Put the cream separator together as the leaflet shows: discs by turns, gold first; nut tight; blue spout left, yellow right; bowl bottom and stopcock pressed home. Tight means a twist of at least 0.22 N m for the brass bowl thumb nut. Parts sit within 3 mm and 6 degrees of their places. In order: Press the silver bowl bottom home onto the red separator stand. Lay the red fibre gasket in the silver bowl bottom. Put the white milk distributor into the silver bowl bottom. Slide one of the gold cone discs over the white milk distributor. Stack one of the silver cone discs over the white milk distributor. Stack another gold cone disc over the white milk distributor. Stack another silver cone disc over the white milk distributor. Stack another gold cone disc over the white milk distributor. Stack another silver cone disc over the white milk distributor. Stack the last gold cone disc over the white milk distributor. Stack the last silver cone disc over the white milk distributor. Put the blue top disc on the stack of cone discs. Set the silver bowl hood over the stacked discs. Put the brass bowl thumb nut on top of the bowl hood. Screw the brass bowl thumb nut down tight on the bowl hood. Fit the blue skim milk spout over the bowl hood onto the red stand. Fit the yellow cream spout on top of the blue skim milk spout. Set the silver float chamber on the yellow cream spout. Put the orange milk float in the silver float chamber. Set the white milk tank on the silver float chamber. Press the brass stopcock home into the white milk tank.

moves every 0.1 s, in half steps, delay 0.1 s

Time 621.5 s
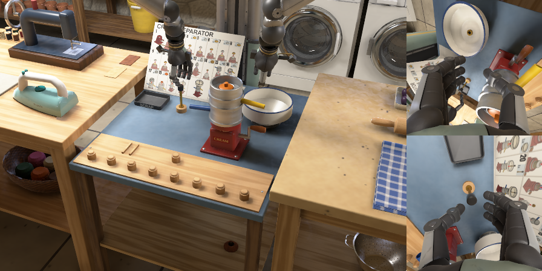C536 R477717654506599513545486588036t500473645i523526647m500526646r477526647e410607648 L553696605495590544487543411035t500527645i523475647m500475647r477475647e616590589

L547588522513474493500
L547588522514474492500
L544584521514476492500
L539572518513478493500
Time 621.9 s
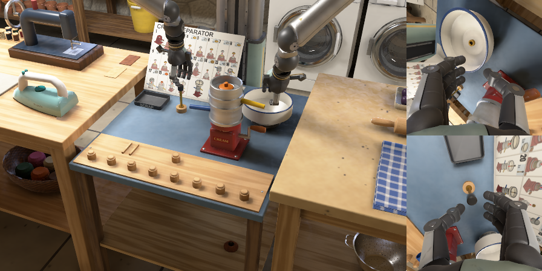C536 R477717654506599513545486588036t500473645i523526647m500526646r477526647e410607648 L563715609491584553507553416035t500527645i523475647m500475647r477475647e619601592

L531556515509484495500
L519536509504490496500e501532507
L508516506e501520504
Le501508501
